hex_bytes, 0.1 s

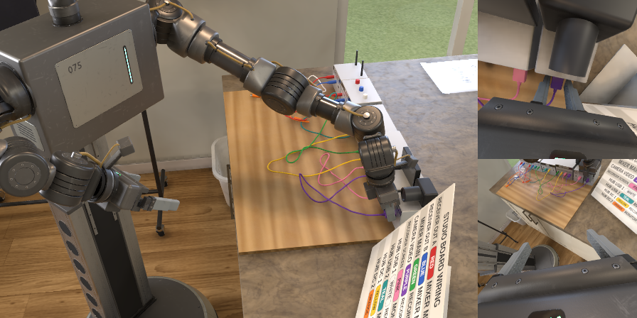R -209 670 764, 51 66 55, 73 0 -68, 110. L 339 962 977, 27 96 2, 8 0 -100, 28. Base. Camera 1028, -4 62 79, 100 6 0

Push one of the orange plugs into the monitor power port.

8008008008008008000007F57FC7C2800800800AE8800800800
